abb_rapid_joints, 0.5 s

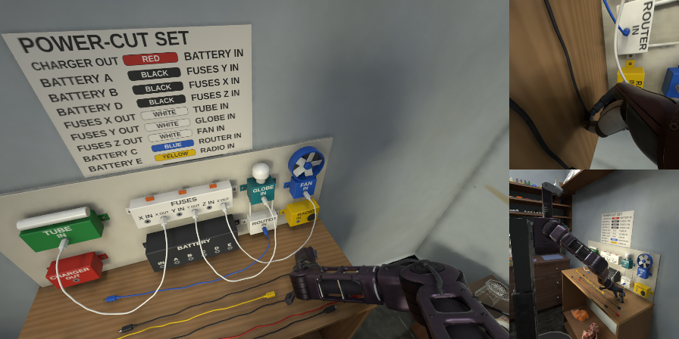R joints 51 38 -102 83 -1 -67 65, 511 -253 815, 13 -63 -77, 98 20 0, 2, tips 13 28 104, 13 49 105, 6 37 62, -9 34 55, -18 33 49. Torso joints 784. Base. Head -8 38. Camera 137 -14 1519, 78 -11 -61, -14 -99 0
MoveAbsJ [51.1,38.0,-101.5,82.8,-1.0,-67.2,64.7], vmax, fine, tool0;
g_MoveTo 2.3;
Set_thumb [12.6,28.0,104.3];
Set_index [13.2,49.2,105.2];
Set_middle [5.6,36.7,62.2];
Set_ring [-8.7,33.7,55.2];
Set_little [-18.2,33.2,49.3];
Set_torso [784.1];
Set_base [0.0,0.0,0.0];
Set_head [-7.8,37.6];

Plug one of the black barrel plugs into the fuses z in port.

MoveAbsJ [57.2,51.2,-105.0,112.7,-3.5,-73.0,56.3], vmax, fine, tool0;
g_MoveTo 0.3;
Set_thumb [13.6,39.2,100.7];
Set_index [15.1,38.8,100.9];
Set_middle [5.6,36.8,58.0];
Set_ring [-8.6,33.6,50.9];
Set_little [-17.1,33.2,46.5];
Set_base [0.0,0.1,0.0];
